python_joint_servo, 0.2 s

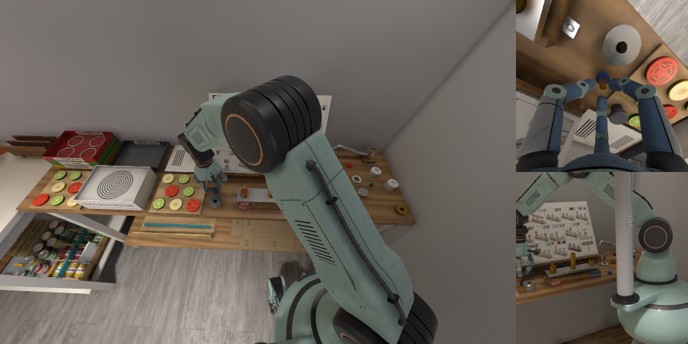R joints -37 41 89 -5 46 -47, 431 339 59, -1 0 -100, 5 100 0, 24, tips 0 -20 146, 17 10 147, -18 10 146. Torso joints 289. Base. Camera 43 202 689, 56 -7 -82, -12 -99 0
arm.servo_j([-0.646, 0.708, 1.550, -0.096, 0.797, -0.814])
arm.gripper.move(0.024)
arm.move_thumb(0.000, -0.020, 0.146)
arm.move_index(0.017, 0.010, 0.147)
arm.move_middle(-0.018, 0.010, 0.146)
torso.move(0.289)
base.move(0.000, 0.000, 0.000)

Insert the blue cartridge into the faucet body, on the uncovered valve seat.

arm.servo_j([-0.648, 0.732, 1.556, -0.109, 0.761, -0.810])
arm.gripper.move(0.025)
arm.move_middle(-0.018, 0.010, 0.147)
